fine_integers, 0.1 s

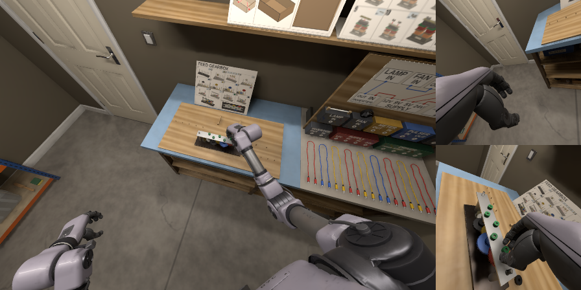R 563 -316 128, 4 3 -100, 100 1 4, 17, tips 15 29 124, 22 61 126, 5 62 126, -12 43 57, -28 40 51. L 441 389 206, 0 0 -100, -100 0 0, 44, tips 15 -18 124, 23 -76 126, 5 -76 125, -13 -76 122, -34 -77 109. Base. Head -29 62. Camera 216 -32 871, 41 -23 -88, -49 -87 0
56298,-31610,12824,22012,22293,848,1740,1543,2925,12403,2171,6131,12554,500,6198,12550,-1174,4276,5685,-2766,3975,5108,44051,38946,20632,-22199,22203,35,4369,1477,-1754,12429,2314,-7643,12563,500,-7604,12515,-1339,-7622,12175,-3432,-7688,10948,0,0,0,-5117,10811

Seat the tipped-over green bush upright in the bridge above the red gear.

56300,-31611,14024,21999,22285,857,3289,1543,2325,12403,2250,7110,12555,500,7076,12555,-1178,4202,6132,-2665,3775,5708,44060,38941,20641,-22198,22203,34,4394,1440,-1689,12414,2351,-7635,12566,500,-7599,12519,-1364,-7603,12172,-3469,-7664,10949,0,0,0,-5104,10789
